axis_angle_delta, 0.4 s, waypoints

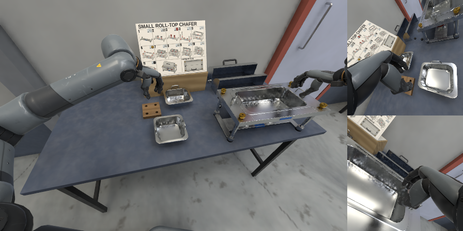R 733 -516 229, 23 7 -97, 93 27 24, 35, tips 17 21 124, 26 73 125, 6 73 125, -15 73 121. L 590 150 259, 0 2 -100, -86 51 1, 39, tips 17 -19 123, 26 -75 125, 6 -75 124, -13 -40 66. Base. Camera 131 9 603, 70 8 -71, 12 -99 0

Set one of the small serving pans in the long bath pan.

right position: -5.6 12.7 1.2; rotation: 0.35 -0.94 0.07 2.0; gripper: 4.4; thumb: 0.0 -0.5 0.0; index: 0.0 0.4 0.0; middle: 0.0 0.4 0.0; ring: 0.0 0.4 0.0
left position: 0.0 0.0 0.0; gripper: 3.9; thumb: 0.0 0.0 0.0; index: 0.0 0.0 0.0; ring: 0.0 0.0 0.0
base: 0.0 0.0 0.0
